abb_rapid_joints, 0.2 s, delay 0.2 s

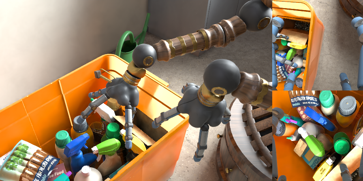R joints -8 15 -11 71 11 -52 165, 757 -1 343, 49 29 -82, -71 -42 -57, 195, tips 0 -110 179, 143 0 160, 0 111 178, -146 0 157. L joints -36 -10 28 120 25 -101 21, 480 121 472, 9 -35 -93, -99 -11 -5, 195, tips 0 110 179, 110 0 179, 0 -110 179, -110 0 179. Torso joints 96. Camera 648 754 1187, 0 -74 -68, -100 1 -1
T_ROB_R: MoveAbsJ [-8.2,14.7,-11.1,71.1,11.2,-51.6,164.8], vmax, fine, tool0;
T_ROB_R: g_MoveTo 195.4;
T_ROB_R: Set_thumb [0.0,-109.7,178.9];
T_ROB_R: Set_index [143.1,0.0,160.2];
T_ROB_R: Set_middle [-0.4,110.9,178.1];
T_ROB_R: Set_ring [-146.3,0.0,157.1];
T_ROB_L: MoveAbsJ [-35.7,-10.0,28.4,120.1,24.7,-101.4,21.0], vmax, fine, tool0;
T_ROB_L: g_MoveTo 195.4;
T_ROB_L: Set_thumb [0.0,109.8,178.8];
T_ROB_L: Set_index [109.9,0.0,178.8];
T_ROB_L: Set_middle [0.0,-109.9,178.8];
T_ROB_L: Set_ring [-109.9,0.0,178.8];
Set_torso [95.7];

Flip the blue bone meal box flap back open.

T_ROB_R: MoveAbsJ [-8.7,15.7,-11.2,68.3,11.5,-49.6,165.0], vmax, fine, tool0;
T_ROB_R: Set_thumb [0.0,-109.6,178.9];
T_ROB_R: Set_index [147.1,0.0,156.2];
T_ROB_R: Set_middle [0.1,108.7,179.5];
T_ROB_R: Set_ring [-146.8,0.0,156.5];
